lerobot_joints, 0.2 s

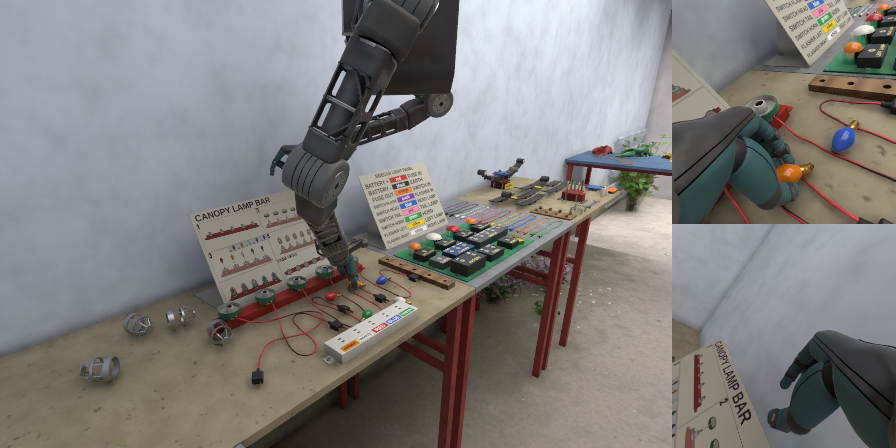R joints -59 23 7 134 -4 -2 22, 318 -273 327, 57 10 -81, 80 15 58, 16, tips 15 25 125, 15 69 126, 7 44 74, -10 40 66. L joints 31 7 -118 69 57 -13 -5, 92 -107 19, -30 -1 -95, -3 100 0, 19, tips 15 -28 124, 23 -61 125, 6 -62 125, -10 -41 58. Torso joints 670. Base. Camera 189 993 588, -4 -95 -32, -100 5 -2
{"right_j1.pos": -59.5, "right_j2.pos": 22.6, "right_j3.pos": 7.3, "right_j4.pos": 134.5, "right_j5.pos": -3.6, "right_j6.pos": -2.4, "right_j7.pos": 21.7, "right_grip.pos": 17, "right_thumb_x.pos": 14.9, "right_thumb_y.pos": 24.9, "right_thumb_z.pos": 124.6, "right_index_x.pos": 15.0, "right_index_y.pos": 68.7, "right_index_z.pos": 125.6, "right_middle_x.pos": 6.7, "right_middle_y.pos": 43.6, "right_middle_z.pos": 73.9, "right_ring_x.pos": -10.0, "right_ring_y.pos": 40.3, "right_ring_z.pos": 66.2, "left_j1.pos": 31.0, "left_j2.pos": 6.8, "left_j3.pos": -118.3, "left_j4.pos": 69.2, "left_j5.pos": 56.9, "left_j6.pos": -13.5, "left_j7.pos": -4.8, "left_grip.pos": 19, "left_thumb_x.pos": 14.9, "left_thumb_y.pos": -27.9, "left_thumb_z.pos": 124.1, "left_index_x.pos": 23.2, "left_index_y.pos": -60.9, "left_index_z.pos": 125.1, "left_middle_x.pos": 5.6, "left_middle_y.pos": -62.2, "left_middle_z.pos": 124.7, "left_ring_x.pos": -10.0, "left_ring_y.pos": -41.5, "left_ring_z.pos": 58.2, "t1.pos": 670.3, "forward.pos": 0.0, "left.pos": 0.0, "turn_left.pos": 0.0}

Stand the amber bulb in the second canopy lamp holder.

{"right_j1.pos": -59.5, "right_j2.pos": 22.6, "right_j3.pos": 7.3, "right_j4.pos": 134.5, "right_j5.pos": -3.6, "right_j6.pos": -2.4, "right_j7.pos": 21.7, "right_grip.pos": 17, "right_thumb_x.pos": 14.9, "right_thumb_y.pos": 24.5, "right_thumb_z.pos": 124.3, "right_index_x.pos": 15.0, "right_index_y.pos": 68.4, "right_index_z.pos": 125.1, "right_middle_x.pos": 6.6, "right_middle_y.pos": 43.6, "right_middle_z.pos": 73.7, "right_ring_x.pos": -10.0, "right_ring_y.pos": 40.3, "right_ring_z.pos": 66.3, "left_j1.pos": 31.3, "left_j2.pos": 7.3, "left_j3.pos": -118.2, "left_j4.pos": 70.5, "left_j5.pos": 55.0, "left_j6.pos": -14.0, "left_j7.pos": -2.9, "left_grip.pos": 4, "left_thumb_x.pos": 17.0, "left_thumb_y.pos": -45.2, "left_thumb_z.pos": 118.9, "left_index_x.pos": 21.8, "left_index_y.pos": -52.2, "left_index_z.pos": 122.1, "left_middle_x.pos": 5.5, "left_middle_y.pos": -55.1, "left_middle_z.pos": 121.7, "left_ring_x.pos": -10.0, "left_ring_y.pos": -42.4, "left_ring_z.pos": 56.4, "t1.pos": 670.2, "forward.pos": 0.0, "left.pos": 0.0, "turn_left.pos": 0.0}
